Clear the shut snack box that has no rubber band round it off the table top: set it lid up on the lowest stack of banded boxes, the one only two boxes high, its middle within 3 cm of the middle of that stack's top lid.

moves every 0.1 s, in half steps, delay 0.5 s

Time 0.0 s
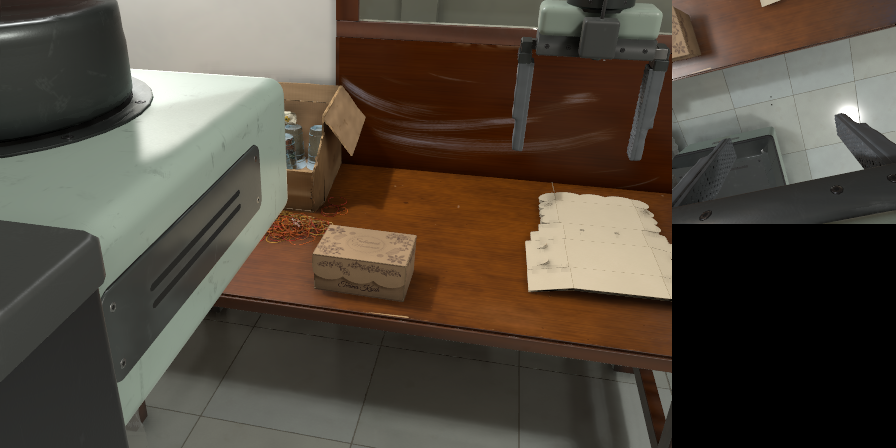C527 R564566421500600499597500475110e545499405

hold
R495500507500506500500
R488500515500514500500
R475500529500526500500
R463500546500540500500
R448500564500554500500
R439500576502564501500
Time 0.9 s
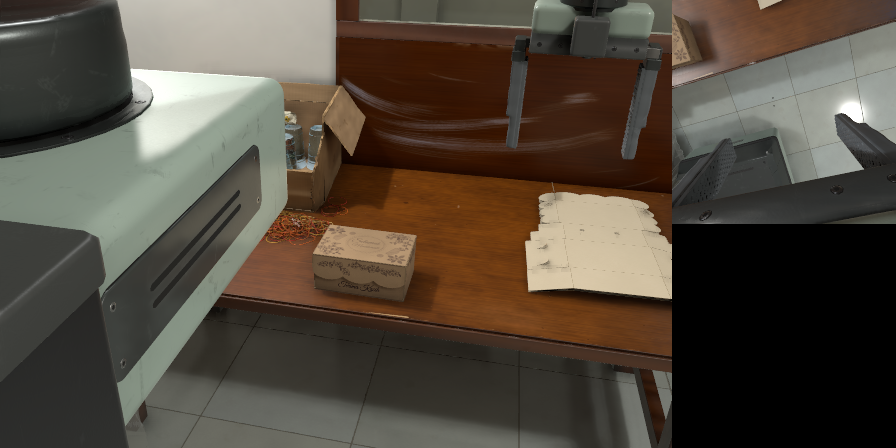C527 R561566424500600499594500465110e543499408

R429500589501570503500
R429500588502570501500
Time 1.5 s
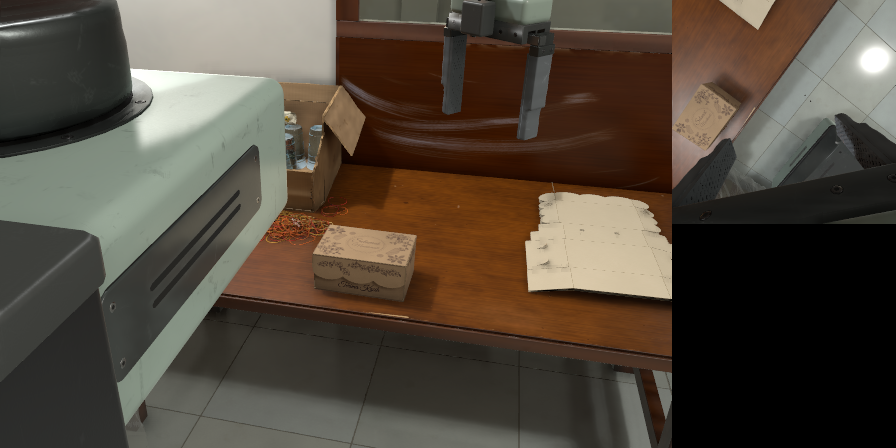C527 R541566449500600499548499412110e527499429

R437500578504544501500
R447500568504530501500
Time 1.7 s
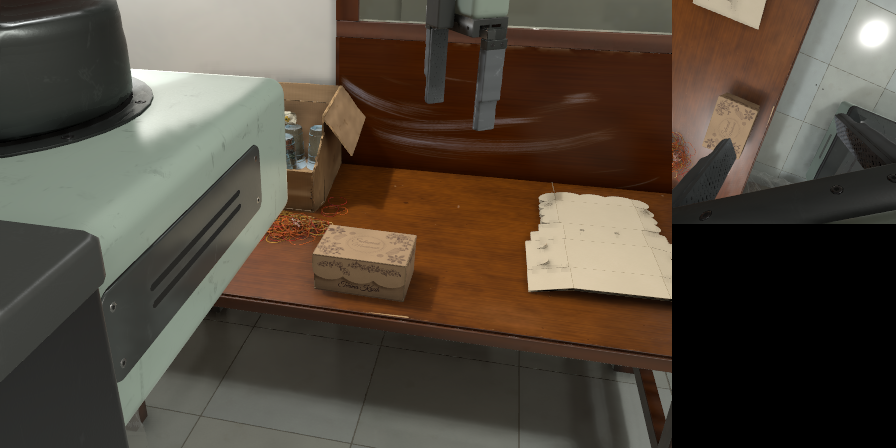C527 R533566458500600499523499403110e520499438

R459500551502516501500
R473500535
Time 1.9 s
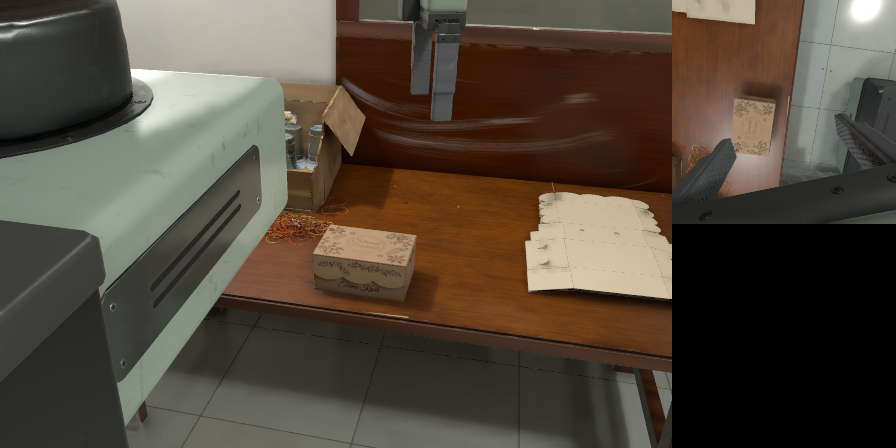C527 R526566468500600499499499400110e515499446

R485500518
hold
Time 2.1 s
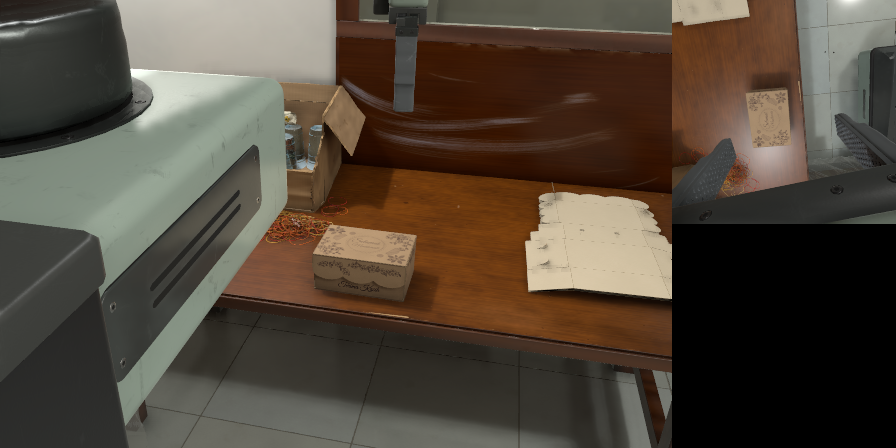C527 R519566476500600499481499402110e509499454

hold
hold
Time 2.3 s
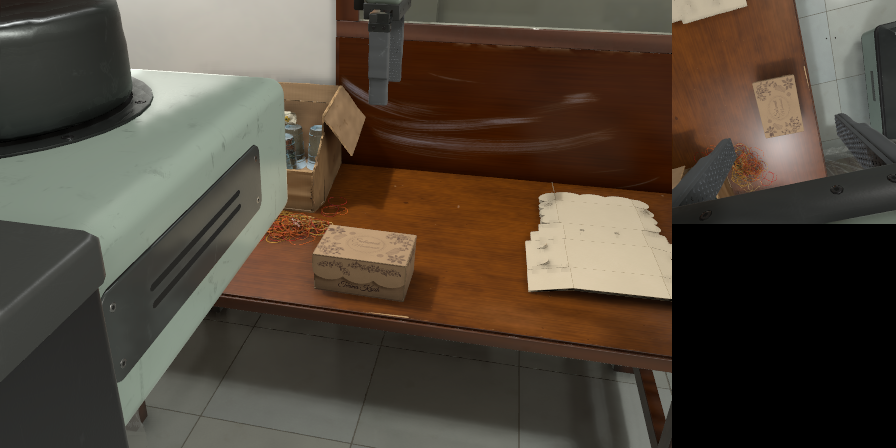C527 R514566482500600500474500403110e505499459

hold
R500506500
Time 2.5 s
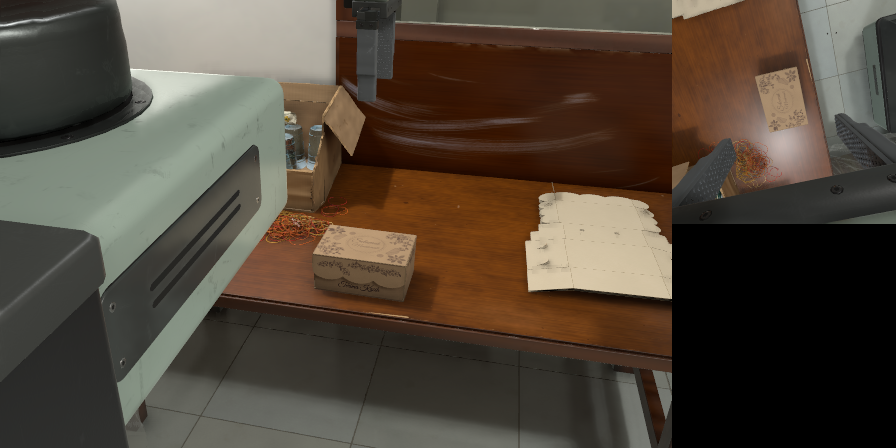C527 R512566485500600500474500404110e504499461

R500514500e502514501
R500524500e502524501
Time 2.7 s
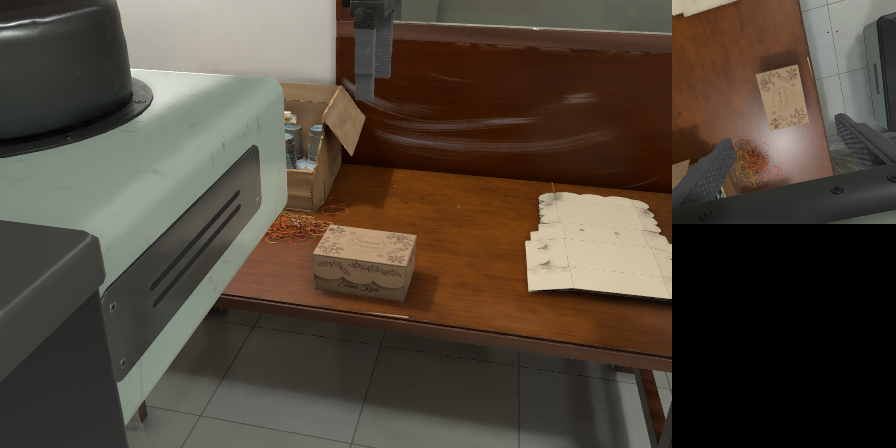C527 R512566485500600500474500403110e504499461

R500534500e502534501
R500544500e502540501
R500550500e502544501
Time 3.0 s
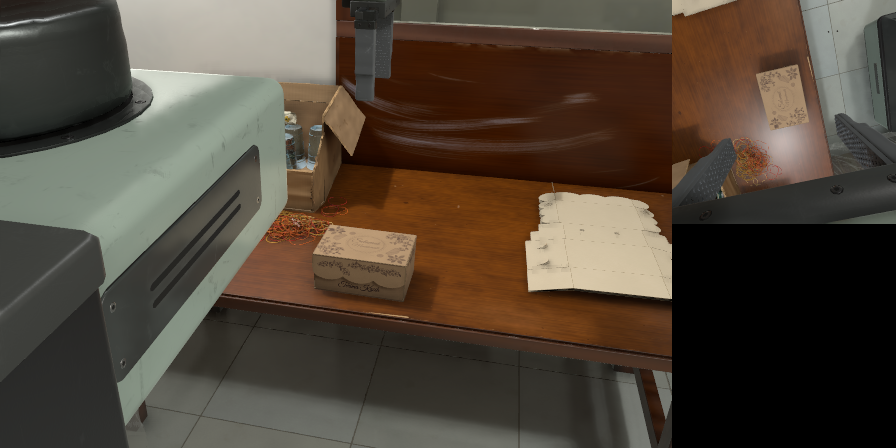C527 R512567485500600500474500403110e504500461

R500558500e502544501
R500558500e502544501
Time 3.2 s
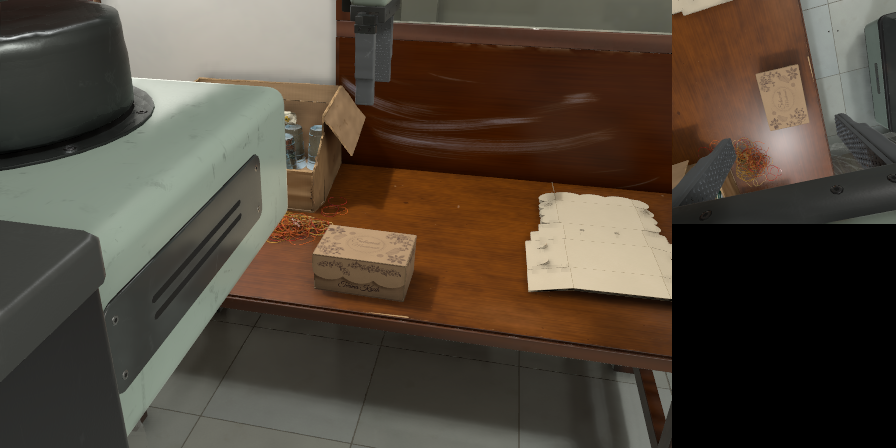C527 R512569485500600500474500403110e504502461

R500558500e502544501
R500556500e502544501
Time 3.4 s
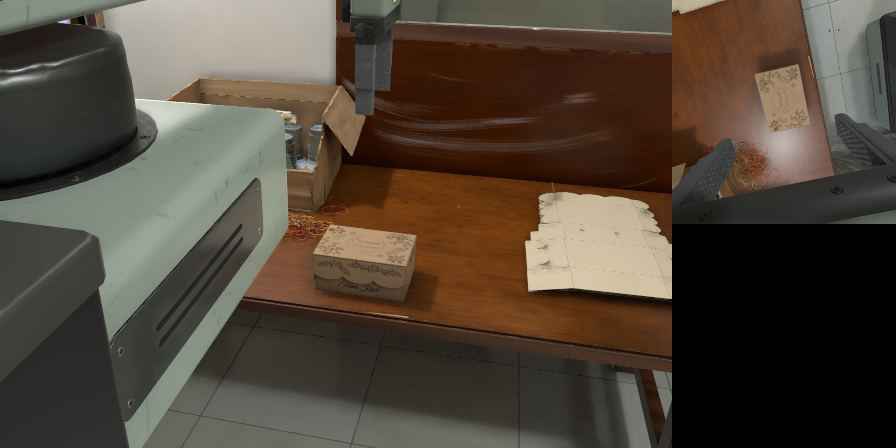C527 R512574485500600500474500403110e504507461

R500556500e502544501
R500556500e502544501
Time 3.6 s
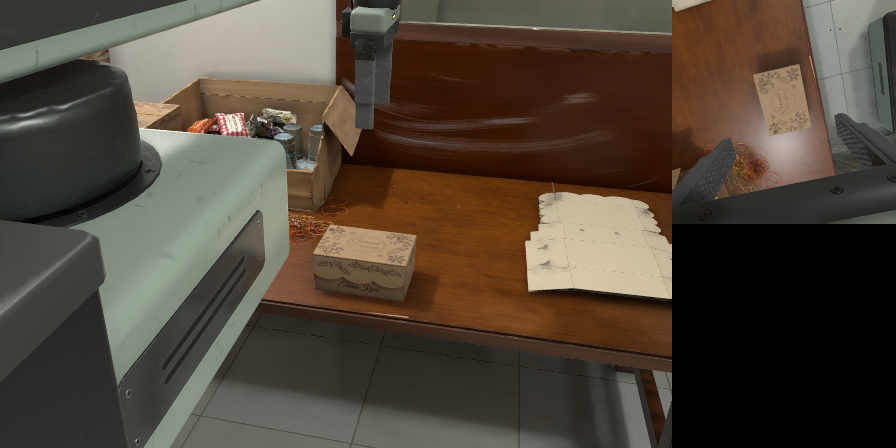C527 R512579485500600500474500403110e504512461

R500558500e502544501
R500558500e502544501
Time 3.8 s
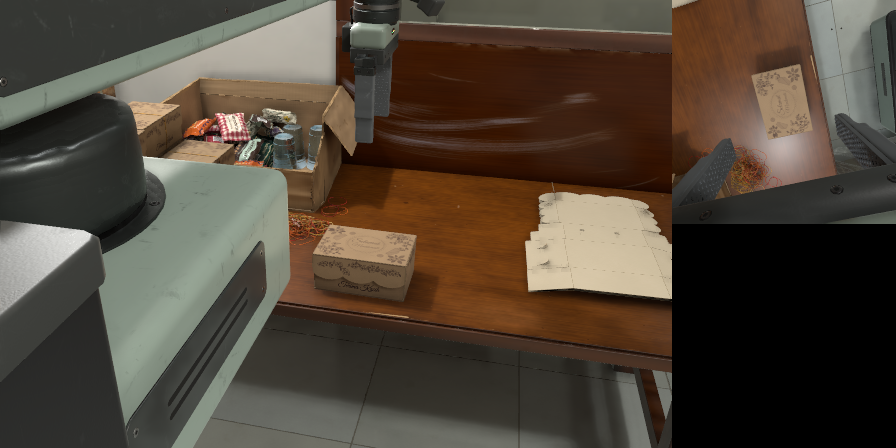C527 R512584485500600500474500403110e504517461

R500558500e502544501
R500558500e502544501
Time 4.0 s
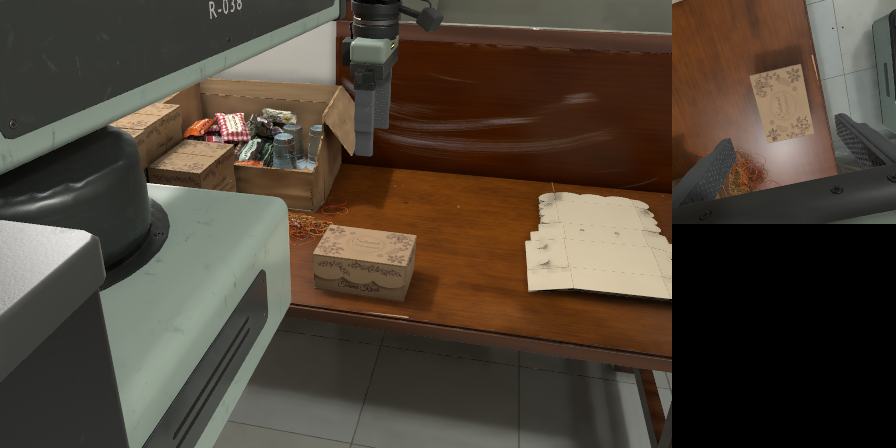C527 R512589485500600500474500403110e504522461

R500556500e502544501
R500558500e500544500
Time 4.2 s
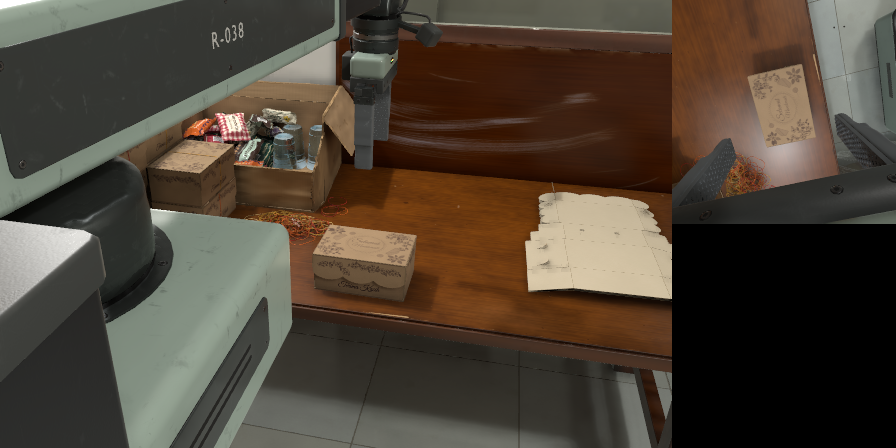C527 R512594485500600500474500403110e504527461

R500558500e500544500
R500558500e500544500
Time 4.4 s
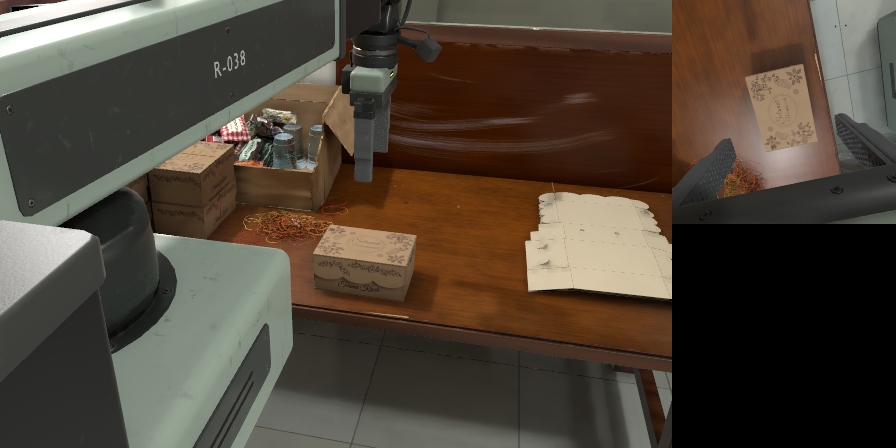C527 R512599485500600500474500403110e504532461

R500556500e500544500
R500556500e502544501
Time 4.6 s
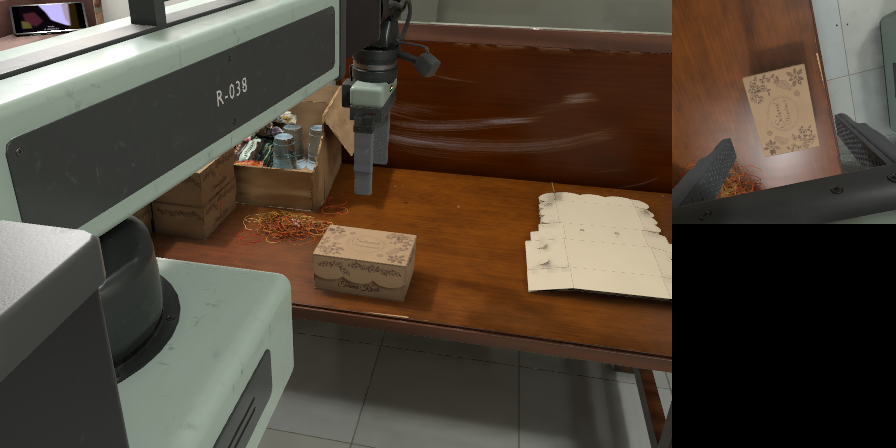C527 R512604485500600500474500403110e504537461

R500558500e502544501
R500554500e500544500
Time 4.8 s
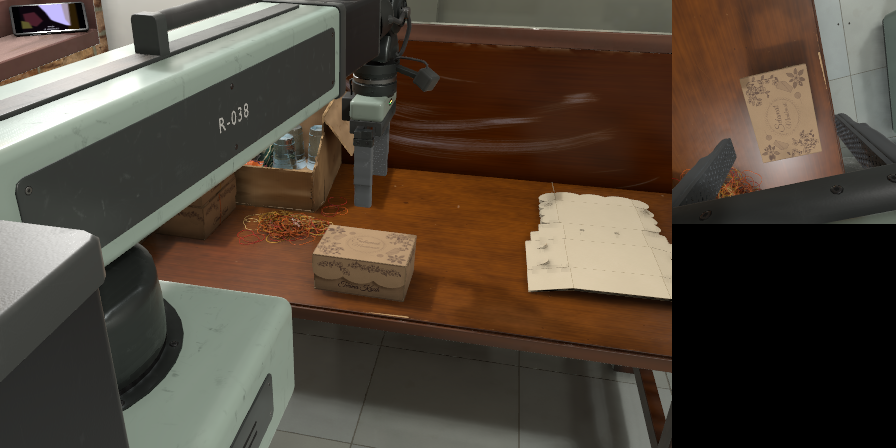C527 R512609485500600500474500403110e504542461

R500548500e500544500
R500538500e500538500
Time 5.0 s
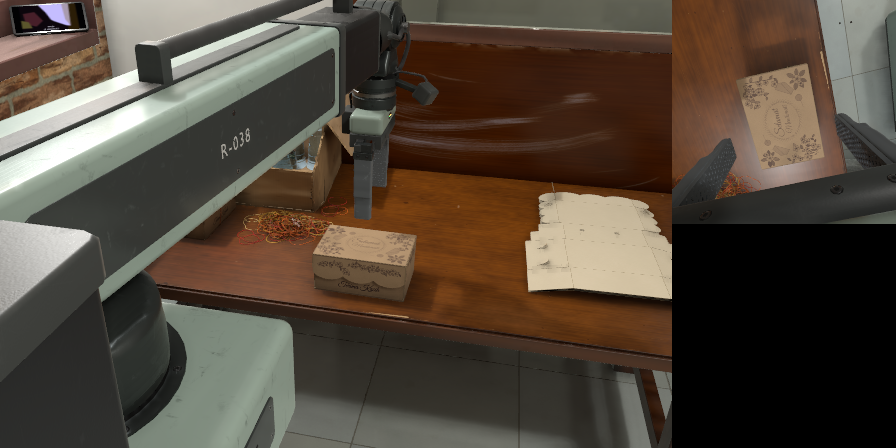C527 R512614485500600500474500403110e504547461

R500524500e500524500
hold
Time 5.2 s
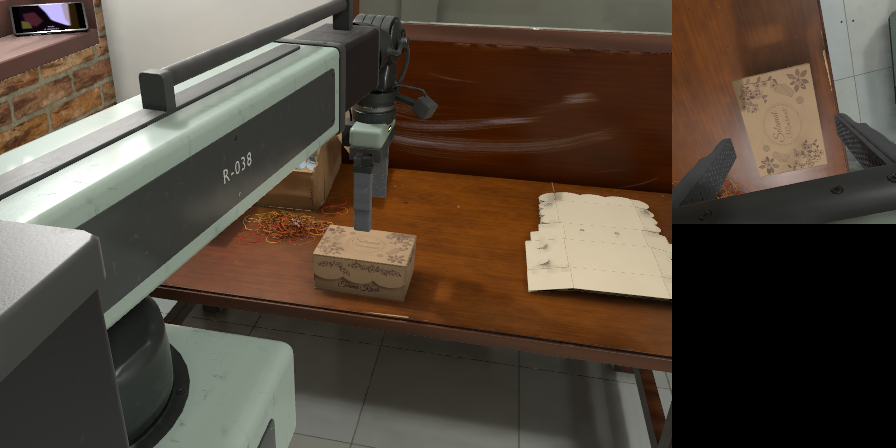C527 R512619485500600500474500403110e504552461

hold
hold
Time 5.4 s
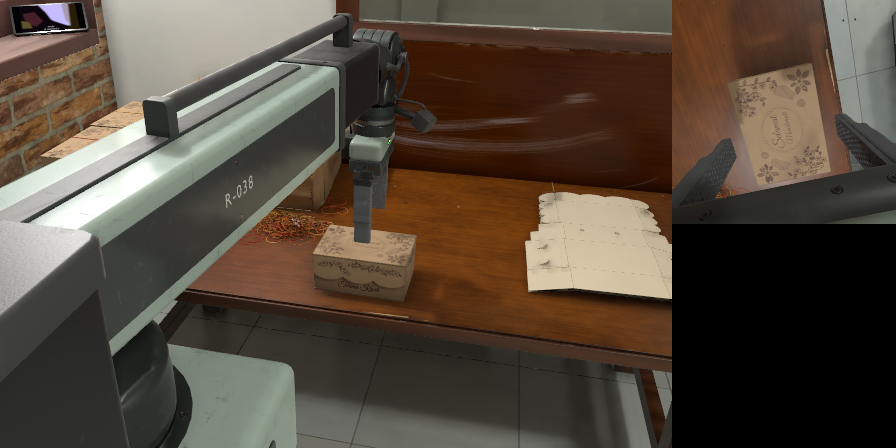C527 R512624485500600500474500403110e504557461

hold
R494500504
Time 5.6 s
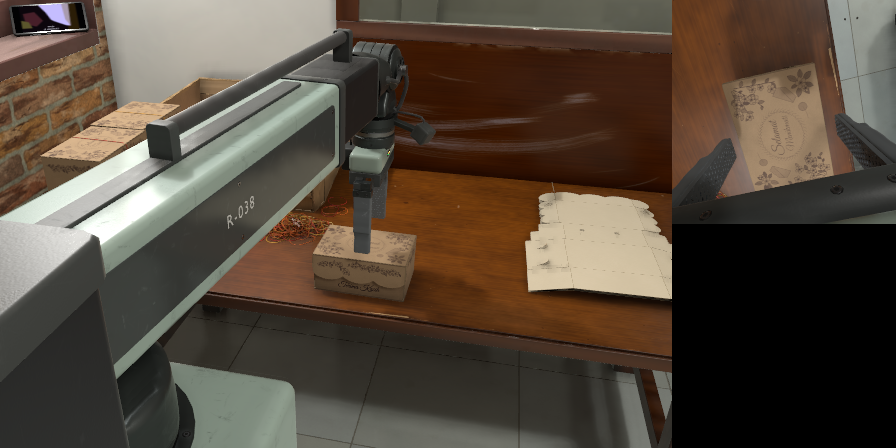C527 R512627485500600500474500403110e504560461

R490500509
R493500508
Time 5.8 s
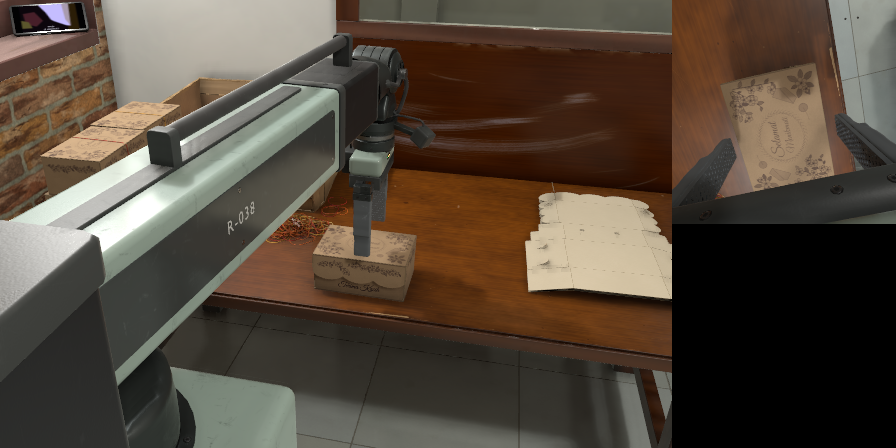C527 R512627485500600500474500403110e504560461

hold
hold
hold
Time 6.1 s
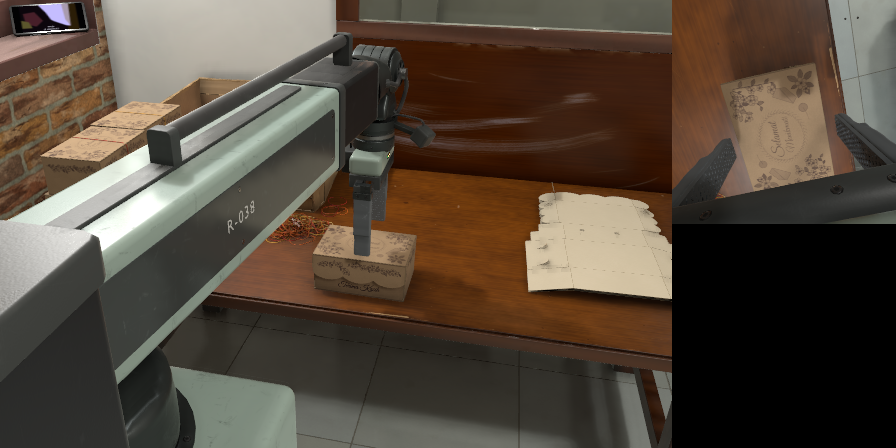C527 R512627485500600500474500403110e504560461

R500510500e502510501
R500526500e502528501
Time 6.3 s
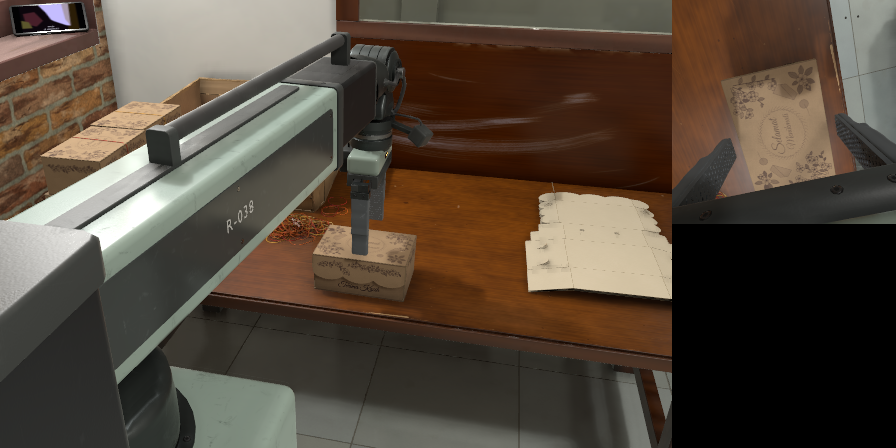C527 R511627486500600500474500403110e503560462

R500542500e502540501
R500550500e502544501
R500550500e502546501
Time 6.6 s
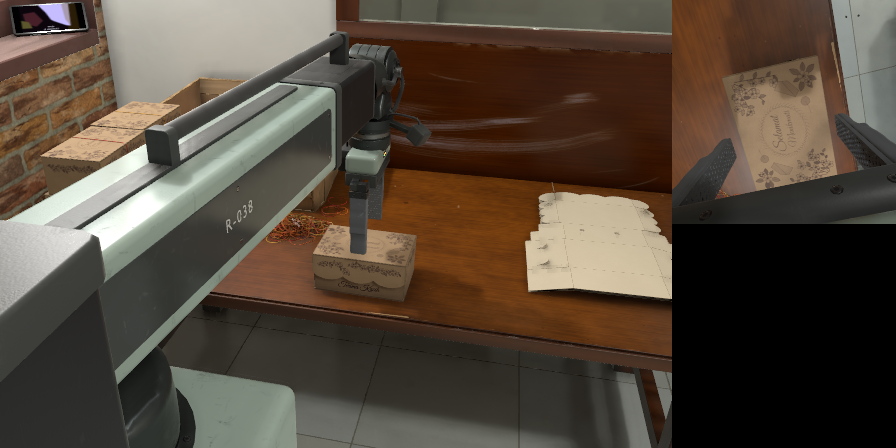C527 R511627486500600500474500403110e503560462

R500542500e502544501
R500526500e502526501
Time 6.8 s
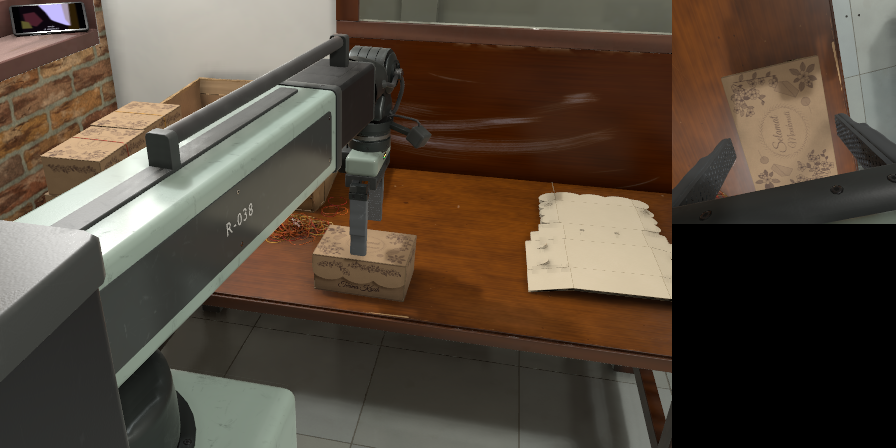C527 R511629486500600500474500403110e503562462

hold
hold
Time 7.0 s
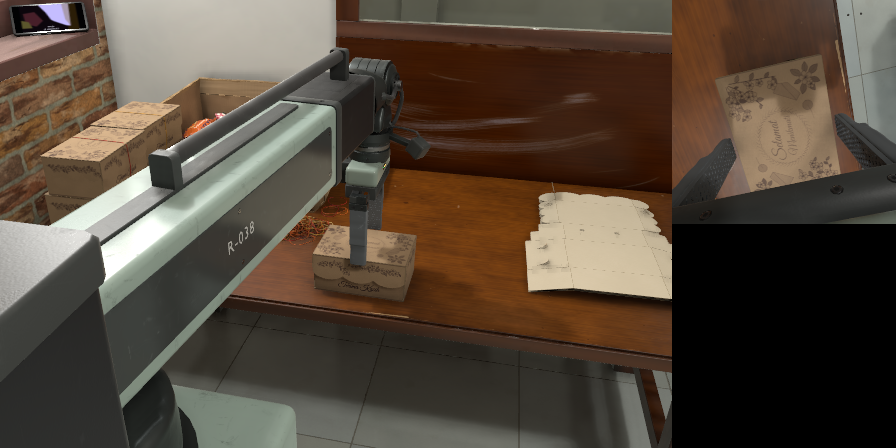C527 R511634486500600500474500403110e503567462

hold
hold
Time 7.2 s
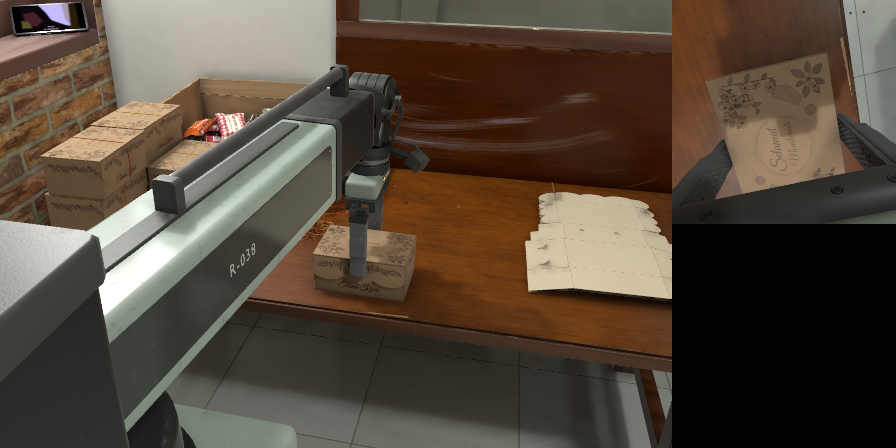C527 R511639486500600500474500403110e503572462

R500500500500500500496
hold
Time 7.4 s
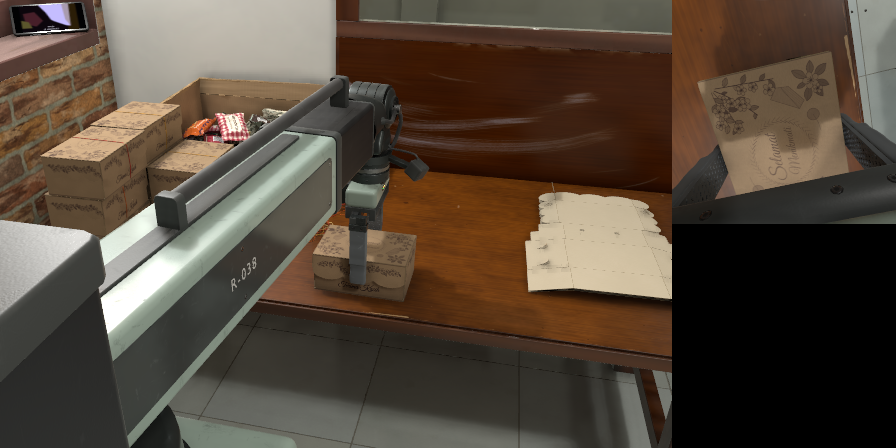C527 R511641486500600500474500403110e503574462

hold
hold
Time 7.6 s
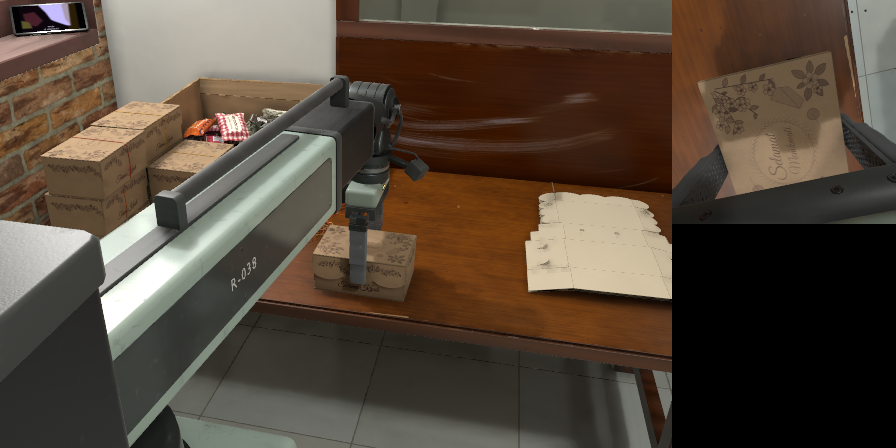C527 R511640486500600500474500403110e503573462

R500500500500500500496
hold
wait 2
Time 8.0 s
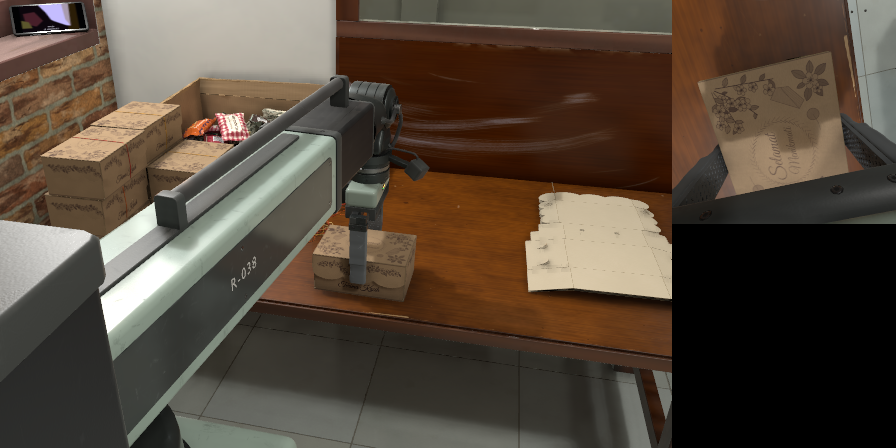C527 R511640486500600500474500403107e503573462

R500498500
R500488500e502488501
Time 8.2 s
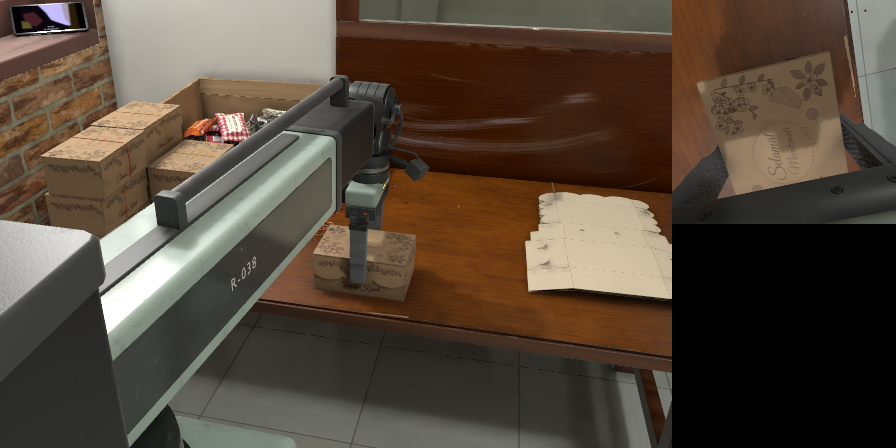C527 R511640486500600500474500403106e503573462

R500474500e502476501
R500462500e502462501
R500452500e502458501
R500442500e502456501
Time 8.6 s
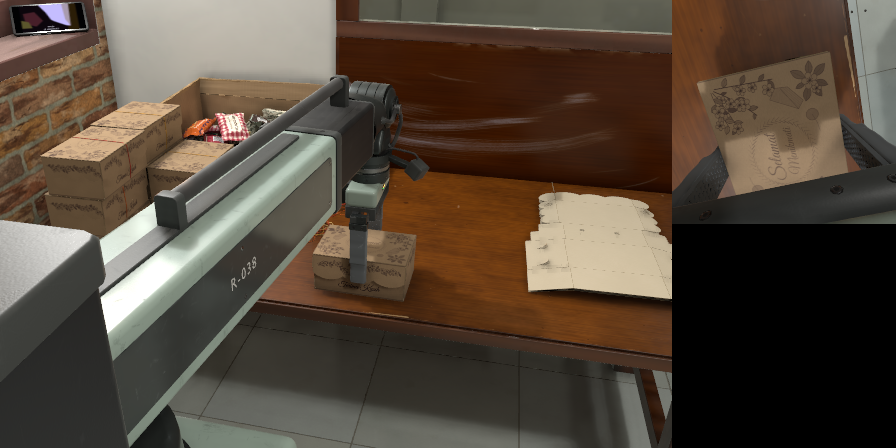C527 R511640486500600500474500403106e503573462

R500442500e502456501
R500440500e502456501
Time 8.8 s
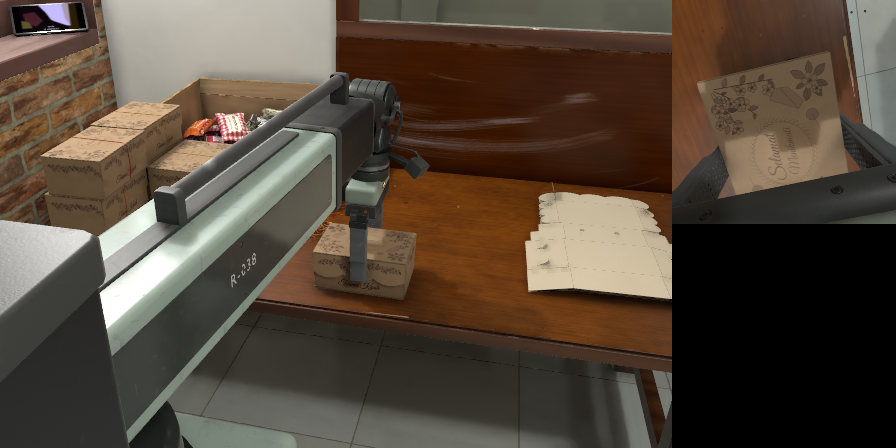C527 R511638486500600500474500403106e503571462

R500442500e502456501
R500442500e502456501
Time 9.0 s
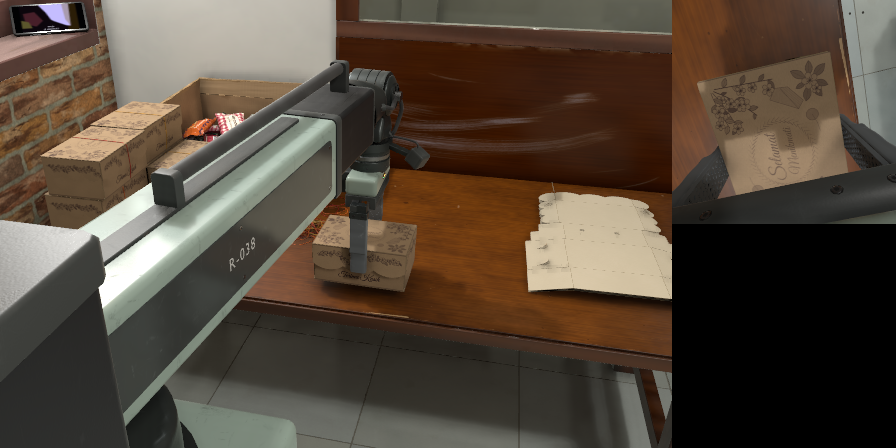C527 R511633486500600500474500403106e503566462

R500442500e502456501
R500442500e502456501
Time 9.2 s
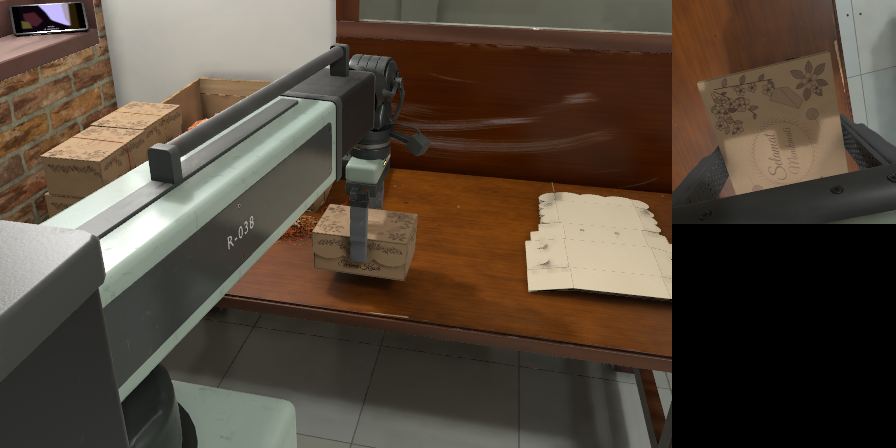C527 R511628486500600500474500403106e503561462

R500444500e502456501
R500442500e502456501
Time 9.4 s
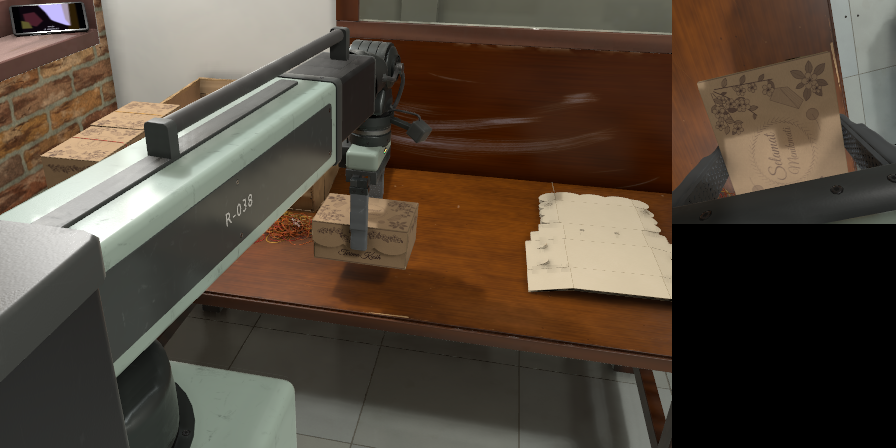C527 R511623486500600500474500403106e503556462

R500442500e502456501
R500444500e502456501
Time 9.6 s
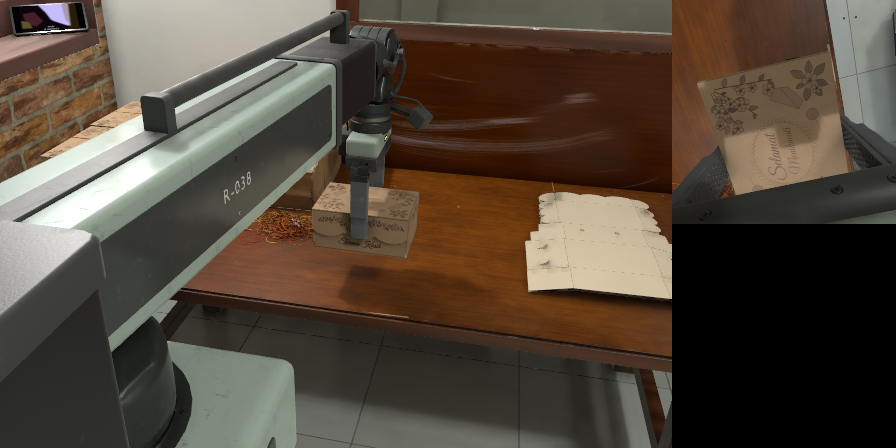C527 R511618486500600500474500403106e503551462

R500452500e502456501
R500464500e502466501
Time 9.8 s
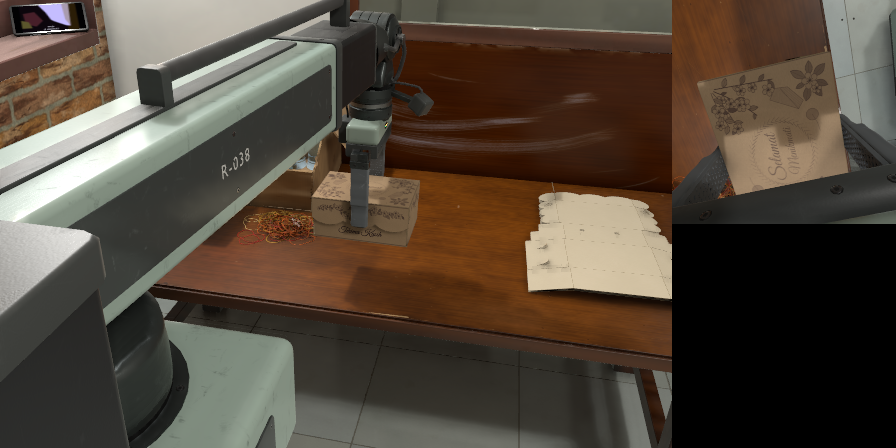C527 R511613486500600500474500403106e503546462

hold
R500498500
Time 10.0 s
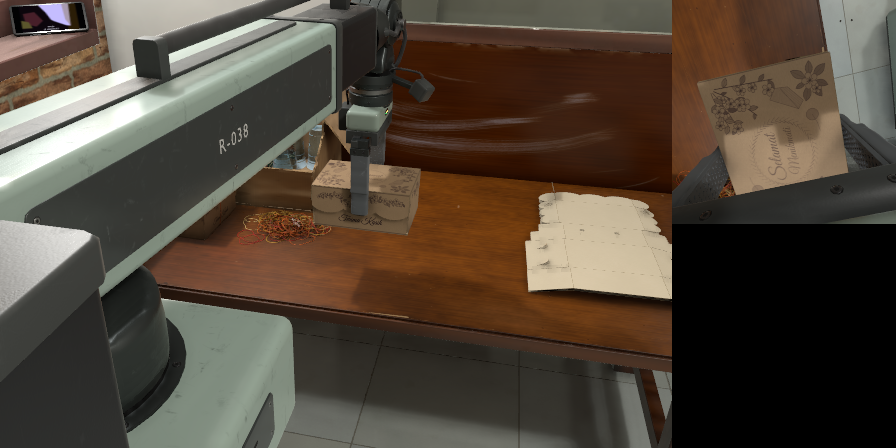C527 R511608486500600500474500403106e503541462

hold
hold
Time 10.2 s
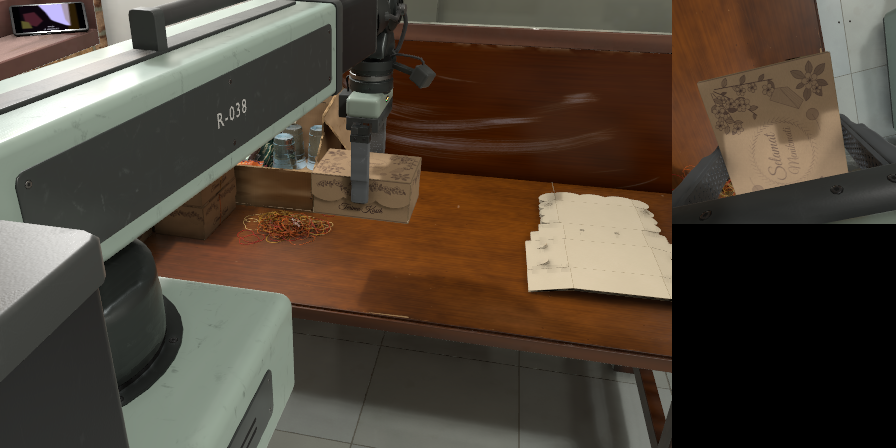C527 R511603486500600500474500403106e503536462

R492498506500496500500
R483498511500490500500
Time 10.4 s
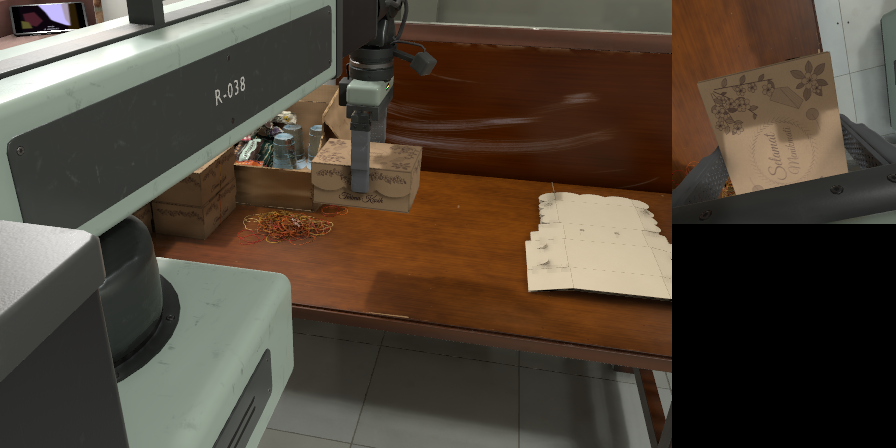C527 R511601486500600500474500403106e503534462

R469500521500478500500
R457500532500468500500
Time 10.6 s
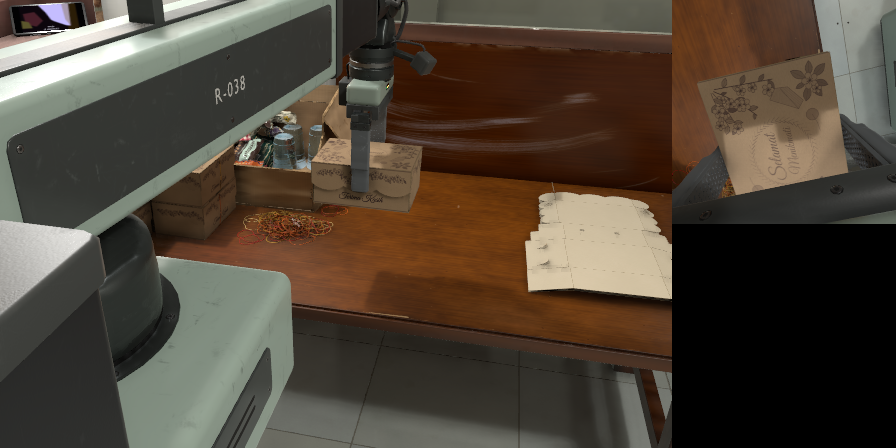C527 R511601486500600500474500403106e503534462

R442500543500460500500
R432498550501454503500
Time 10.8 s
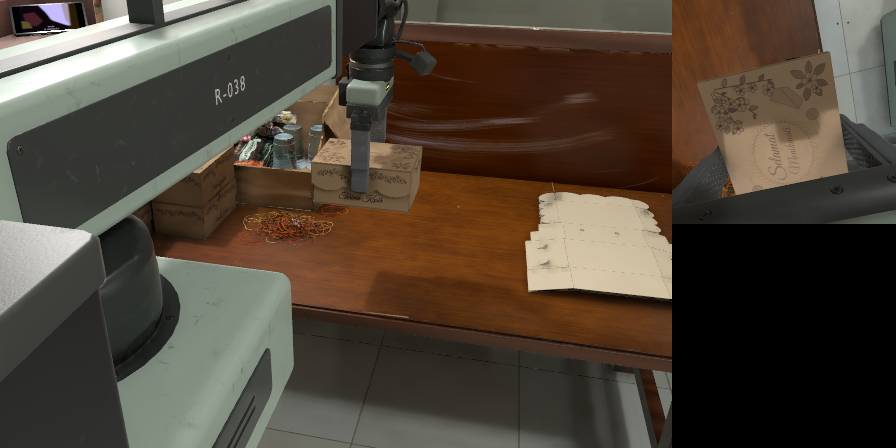C527 R510601487500600500475500403106e503534463

R423498556501450503500
R420500559500446500500
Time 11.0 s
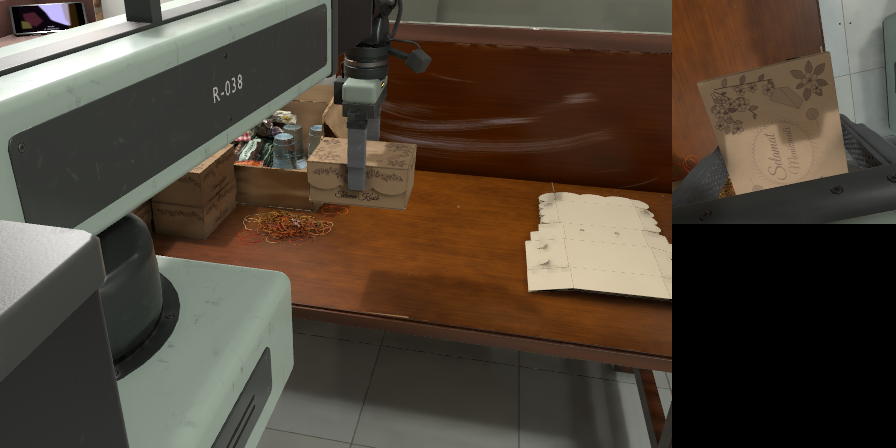C527 R507601489500600500482500402106e500534465

R418500560500444500500
R415500561502446501500
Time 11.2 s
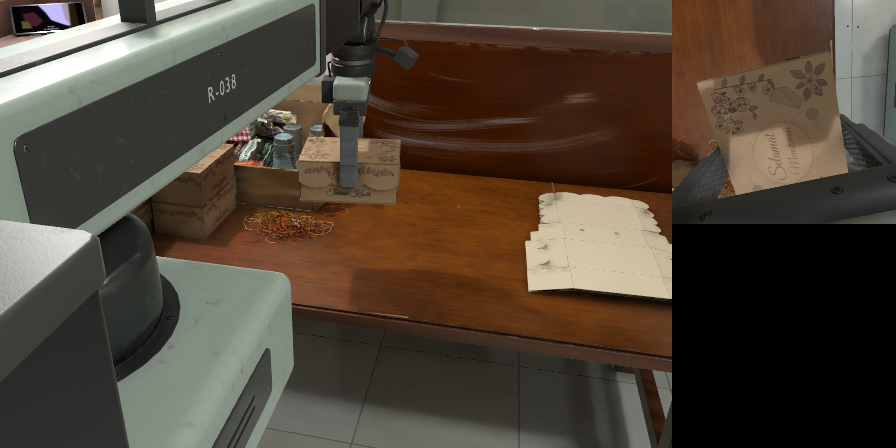C527 R501601493500600500497500400106e495534469

R415498561501446503500
R415498561501446503500
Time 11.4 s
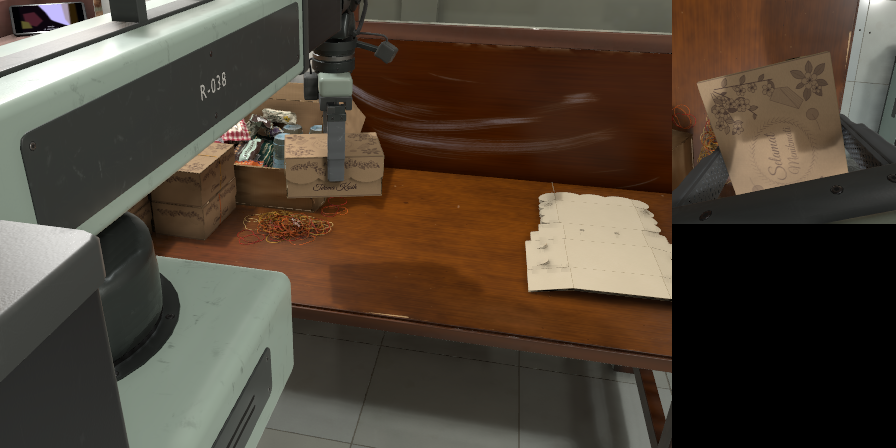C527 R493601499500600500516500401106e489534475

R417500562502446501500
R417500562502446501500
